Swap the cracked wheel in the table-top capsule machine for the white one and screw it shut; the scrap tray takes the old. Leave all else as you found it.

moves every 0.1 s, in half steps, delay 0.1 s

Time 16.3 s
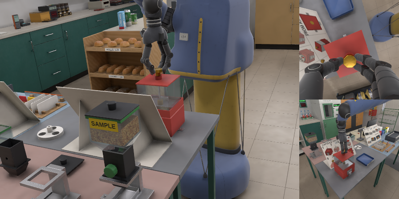C522 R501597579500600501566500575028t500473676i515524677m485524677e456478677

R506496500500392500500
R506496500498392499500e538468511
R506496500498394499500
R506496500500394500500
R506496500500390500500e543470509
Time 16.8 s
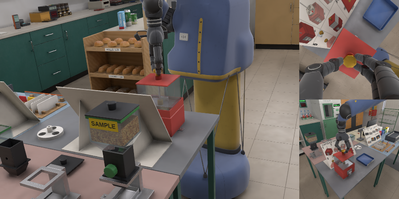C522 R502597579499600501473499596028t500474676i515525677m485524677e467469681

R506496500498390499500
R506496500499390498500
R506496502501390498500e547474510
R506496500500388500500
R506496500498390499500
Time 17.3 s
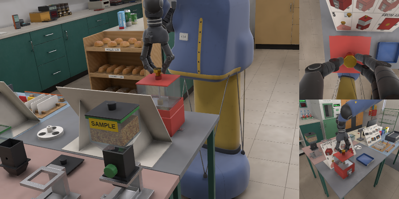C522 R502596580499600501404499528028t500475675i515525678m485525677e481461683

R504496501499392498500
R504496501499388498500t500525490i500477492
R504496499501390498500e555484504
R504496499501390498500
R504496499501388498500
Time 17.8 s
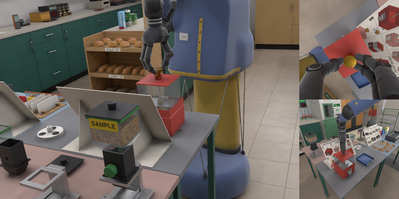C522 R502596580499600501424500435028t500475676i515525678m485525677e495455686

R504496499499392498500
R506496500501432498500
hold
R507496498500496500500
Rt500525489i500479492m500481493
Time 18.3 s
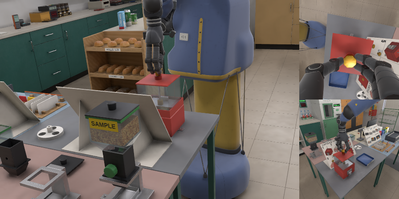C522 R501596580500600500467500406028t500474676i515525678m485524677e502454686

hold
Rt500519493i500484495m500486496
Rt500506498i500495499m500495499
R509494498500504500500t500499500i500501500m500501500e480506496
R509496498500516500500t500498500i500502500m500502500e462510495
R506498500500536500500t500497500i500503500m500503500
R504498499500568500500t500496500i500504500m500503500
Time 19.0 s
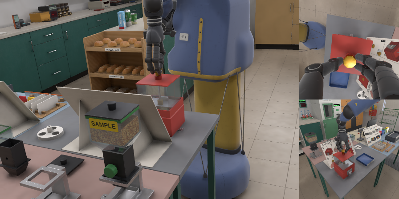C522 R502596580499600500460500408033t500472676i515527678m485528678e497455686

R504500499500594500500t500494500i500507500m500506500
R504500499500608500500t500495500m500506500
R502498499500610500500t500496500
R502498499500610500500
R504498499499610502500
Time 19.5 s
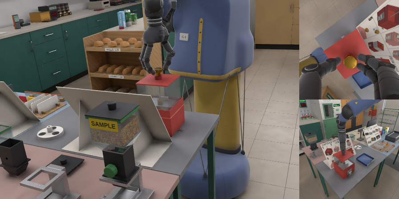C522 R502596579500600500404500473047t500465676i515534678m485535678e482460685

R504498499499610502500e453526484
R504498499500612500500m500499500
R502498499500610500500
R501500498502608501500
R501498498502610501500e461534482
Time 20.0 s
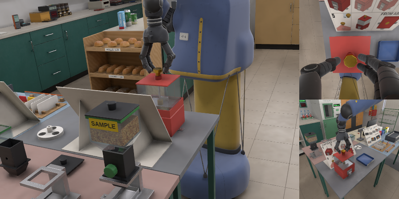C522 R502596579500600500426500568048t500464676i515534678m485535678e468467682

R502498499499608502500
R502498499499606502500
R502498501500604500500
R500500500502606501500e468534482
R502500501502604501500
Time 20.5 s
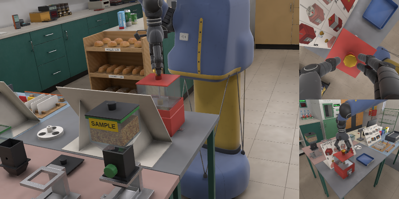C522 R502596579500600500516500599048t500464676i515534678m485534678e458476679

R504498501499604502500
R501498502499604502500e471534485
R501498502502596501500e486520490
R502498501502590501500
R504498501500588500500e484524489
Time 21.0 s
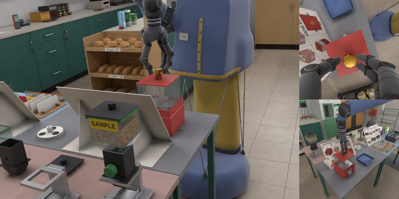C522 R501596579500600500588500547048t500464676i515534678m485534678e451483676

R503500503500594500500
R503498503500596500500t500503500i500497500m500496500
R504498501500570500500t500511500i500488500m500488500e496510493
R504498499500538500500t500511500m500488500e516484503
R506496502499494502500t500502500i500498500m500498500
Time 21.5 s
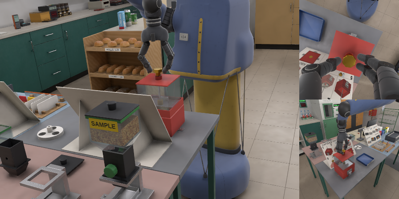C522 R501596579500600500597500475034t500471676i515528678m485527678e449485675

R504498501500458500500t500510497i500494498m500494498
R502498499500426500500t500521492i500486495m500487495
R502498499500404500500t500528488i500481493m500481492
R505496497500394500500m500481492
R505496497500392500500t500528489i500480493m500479493
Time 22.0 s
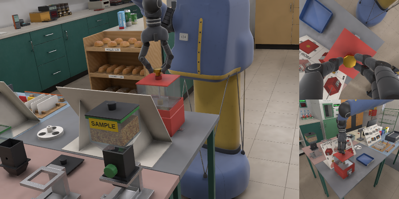C522 R501596580500600500595500530028t500473676i515524677m485524677e454480677

R507496498500394500500m500479493
R507496498500394500500e537468509
R507496498500394500500
R506496500498394499500
R506496500498394499500t500526489e538468511
